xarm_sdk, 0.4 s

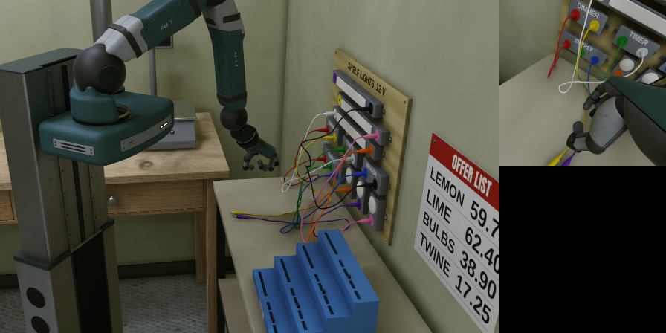R 267 439 140, -26 18 -95, 80 59 -11, 16, tips 17 25 107, 17 68 108, 7 43 74. Base. Camera 879 -1002 854, -37 83 -41, 91 41 2
arm.set_servo_cartesian([267.5, 439.5, 140.5, -173.1, -17.2, 124.1])
arm.set_gripper_position(137)
arm.move_thumb(17.4, 25.4, 106.7)
arm.move_index(17.1, 68.4, 108.0)
arm.move_middle(6.6, 43.4, 74.4)
base.move(0.0, 0.0, 0.0)

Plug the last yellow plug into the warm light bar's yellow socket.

arm.set_servo_cartesian([232.8, 404.9, 83.9, -179.2, -3.5, 149.7])
arm.set_gripper_position(138)
arm.move_thumb(16.8, 25.7, 106.4)
arm.move_index(17.1, 68.5, 108.1)
arm.move_middle(6.6, 43.4, 74.5)
